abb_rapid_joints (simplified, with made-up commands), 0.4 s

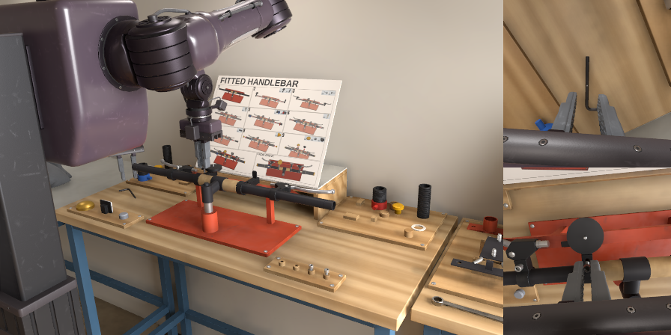R joints 103 6 -113 94 -67 11 -3, 459 23 150, 0 0 -100, 0 -100 0, 8. L joints 87 60 -113 86 -65 5 172, 487 368 52, -5 -7 -100, -83 56 0, 27. Torso joints 810. Base. Camera -479 -784 545, 78 54 -32, 55 -83 -5
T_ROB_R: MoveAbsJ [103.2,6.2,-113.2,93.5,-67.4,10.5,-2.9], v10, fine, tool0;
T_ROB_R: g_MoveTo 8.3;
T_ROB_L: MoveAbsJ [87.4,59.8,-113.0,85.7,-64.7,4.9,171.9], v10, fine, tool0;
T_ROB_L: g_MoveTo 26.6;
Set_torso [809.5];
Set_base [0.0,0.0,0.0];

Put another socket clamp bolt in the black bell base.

T_ROB_R: MoveAbsJ [102.7,6.1,-113.5,93.2,-67.1,10.1,-3.1], v10, fine, tool0;
T_ROB_R: g_MoveTo 0.3;
T_ROB_L: MoveAbsJ [87.4,59.8,-113.0,85.6,-64.7,5.0,171.8], v10, fine, tool0;
Set_base [0.1,-0.1,0.0];
